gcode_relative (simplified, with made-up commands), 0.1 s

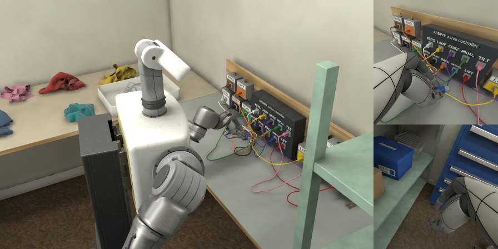R 233 -417 763, 26 4 -96, 17 -99 0, 12, tips 15 30 134, 16 71 135, 7 47 80, -11 43 72. L 480 392 957, 57 -30 -77, -46 -89 0, 0, tips 17 -40 133, 18 -63 135, 7 -48 68, -11 -46 60. Base. Camera -100 -980 1916, 20 83 -52, 96 -26 -4

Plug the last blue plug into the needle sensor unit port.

T1 G91 G1 X0.5 Y-0.3 Z-0.3 A0.0 B0.0 C0.0 S12.1
T2 G91 G1 X6.6 Y-9.1 Z3.8 A0.3 B-0.3 C1.8 S0.0
